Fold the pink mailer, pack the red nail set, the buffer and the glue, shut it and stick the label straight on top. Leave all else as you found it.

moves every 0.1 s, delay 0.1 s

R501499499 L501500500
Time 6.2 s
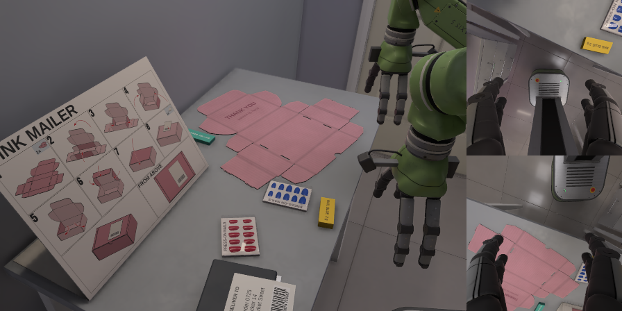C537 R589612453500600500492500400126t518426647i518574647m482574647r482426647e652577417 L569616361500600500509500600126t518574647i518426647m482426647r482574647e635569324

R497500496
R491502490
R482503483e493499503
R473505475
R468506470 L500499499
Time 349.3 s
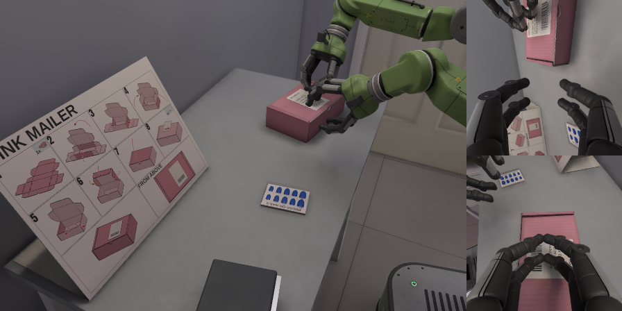C537 R558625494459577451423500564000t519493646i518506646m482506645r482493646e647573479 L554618453441564549549577459047t518532646i518468646m482468647r482532647e646591369

R507512494t500503499
R503513497i500496498
R501510499
R501506500
Rm500498499
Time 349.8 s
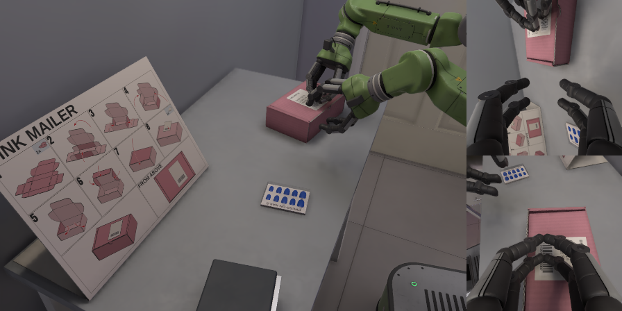C537 R560629492458577451423499564000t519493646i518506646m482505645r482492646e649575478 L554618453441564549549577459047t518532646i518468646m482468647r482532647e645591369

hold
hold
R502499500t500502499i500497499m500499500r500504499
R503491501t500497500i500503500m500505501r500498500
R505482508t500487501i500513501m500516502r500486502
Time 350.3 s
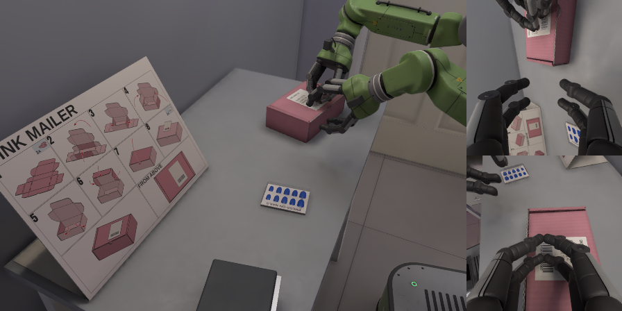C537 R560628492459577451423500564000t519493646i518506646m482506645r482493646e649574478 L554618453441564549549577459047t518532646i518468646m482468647r482532647e645591369

R509478516t500481501i500520501m500522501r500479501
R514480523i500518501r500481501
R518484529i500511500r500489500 L501499499
R519486531m500503500r500497500
R518487531i500501500e499495515 Le499499501
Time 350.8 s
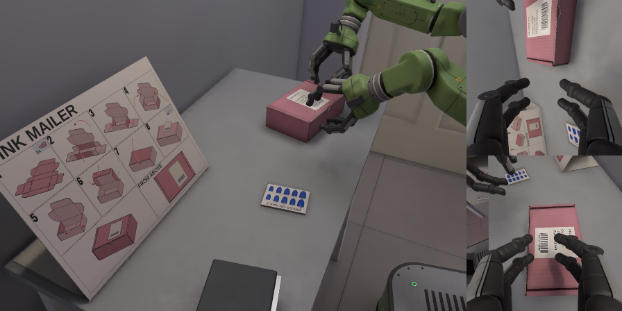C537 R567619503458577451423500564036t519474647i518526647m482528647r482472647e650569483 L554618453441564549549577459047t518532646i518468646m482468647r482532647e645591369

R517487531m500499500
R517487529t500501500r500501500
R514489523m500499500r500501500
R509493515r500501500
R505496507m500499500r500501500
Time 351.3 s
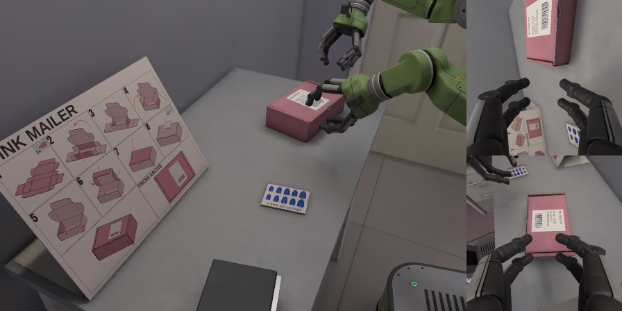C537 R575613518458576451423500564036t519474647i518526647m482527647r482473647e650566490 L554618453441564549549577459047t518532646i518468646m482468647r482532647e645591369

Ri500499500m500499500r500501500
Rm500499500r500501500
hold
hold
hold
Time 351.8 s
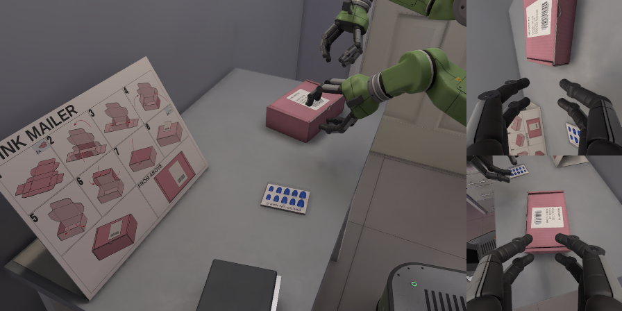C537 R576612520459577451423500564035t519474647i518525647m482526646r482474647e650566490 L554618453441564549549577459047t518532646i518468646m482468647r482532647e645591369

hold
hold
hold
hold
hold
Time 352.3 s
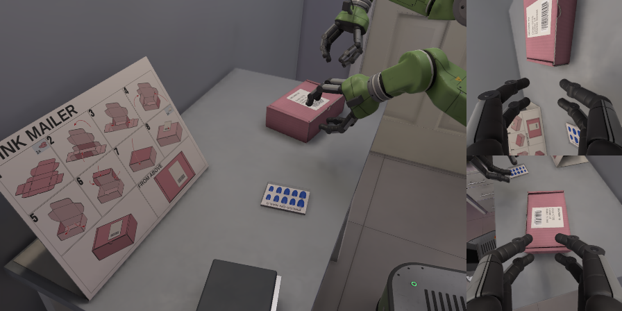C537 R576612520459577451423500564035t519474647i518525647m482526646r482474647e650566490 L554618453441564549549577459047t518532646i518468646m482468647r482532647e645591369

done
